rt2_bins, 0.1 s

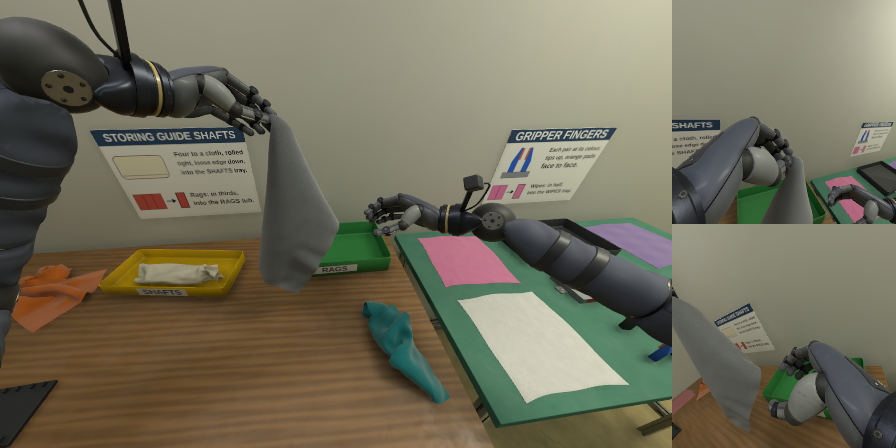R 562 -88 1105, -11 90 -42, 97 19 17, 46, tips 15 16 124, 21 77 125, 4 77 125, -12 78 121, -28 79 109. L 546 116 1321, 30 -76 -58, -93 -11 -34, 0, tips 16 -46 121, 22 -59 125, 3 -54 124, -13 -52 122, -27 -54 110. Base. Head 0 34. Camera 139 0 1385, 83 0 -56, 0 -100 0

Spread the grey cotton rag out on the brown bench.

0 128 128 128 128 128 128 133 128 128 128 128 128 128 128 128 128 128 128 128 128 128 128 128 128 128 128 128 128 255 128 128 128 128 128 128 128 128 128 128 128 128 128 128 128 128 128 128 128 128
